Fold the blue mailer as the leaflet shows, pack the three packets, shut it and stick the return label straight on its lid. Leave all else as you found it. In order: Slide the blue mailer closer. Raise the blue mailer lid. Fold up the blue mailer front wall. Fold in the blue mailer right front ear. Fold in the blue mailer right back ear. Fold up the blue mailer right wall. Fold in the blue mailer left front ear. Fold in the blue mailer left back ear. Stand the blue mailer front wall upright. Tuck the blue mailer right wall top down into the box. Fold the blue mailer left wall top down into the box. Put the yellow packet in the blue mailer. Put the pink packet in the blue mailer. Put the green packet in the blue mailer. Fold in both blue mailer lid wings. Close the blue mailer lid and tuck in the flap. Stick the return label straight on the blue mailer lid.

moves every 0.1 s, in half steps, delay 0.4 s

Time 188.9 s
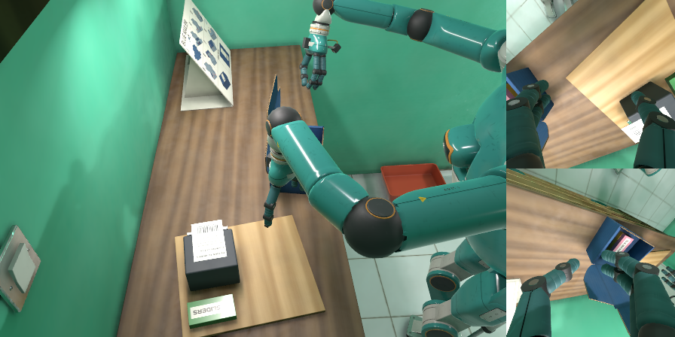C542 R533684546478588458540469414032t500475645i512524646m488523647e619649563 L506692424500600500440500420122t500570645i512431647m488432646e539632357

L423506412498538502500
L424510416498540504500e491504517
L428518424498540504500
L433528435498540502500
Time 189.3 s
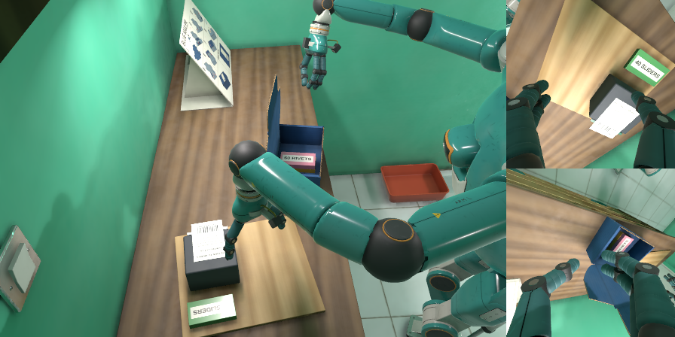C542 R533684546478588458540470414032t500475645i512524646m488523647e619649563 L488692400501600501419501442122t500570645i512431647m488432646e542633348

L451530454498532502500
L477516480
hold
L500500502
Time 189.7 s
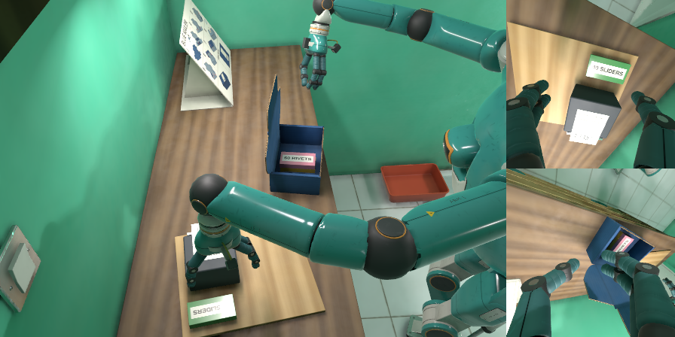C542 R533684546478588459540470414032t500475645i512524646m488523647e619649563 L472694381500600501406500467122t500570645i512431647m488432646e541635352

hold
L498516502
L494538502500502500500
L494560500
